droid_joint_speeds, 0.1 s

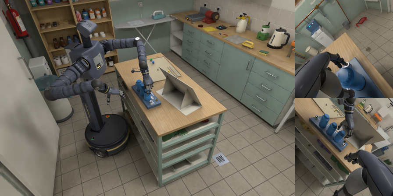R joints 125 89 -115 111 115 -68 -36, 432 -363 1093, 0 0 -100, 56 83 0, 96, tips 15 -12 123, 21 106 124, 4 106 125, -13 107 122, -28 104 102. L joints 95 18 -108 87 83 -38 24, 574 -59 978, -1 -2 -100, -62 78 -1, 68, tips 15 -5 124, 24 -88 125, 6 -88 125, -10 -40 66, -21 -39 59. Torso joints 728. Base. Camera 994 -1260 1930, -26 73 -63, 96 29 -5

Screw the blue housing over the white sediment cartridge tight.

[0.00, 0.01, 0.00, 0.01, -0.01, 0.00, 0.00, 0.00, 0.000, 0.000, 0.000, 0.000, 0.000, 0.000, 0.000, 0.000, 0.000, 0.000, 0.000, 0.000, 0.000, 0.000, 0.000, -0.40, -0.03, 0.54, 0.34, -1.43, -1.15, 1.97, 0.29, 0.000, 0.000, 0.000, 0.000, 0.000, 0.000, 0.000, 0.000, 0.000, 0.000, 0.000, 0.000, 0.000, 0.000, 0.000, 0.003, 0.000, 0.000, 0.00]
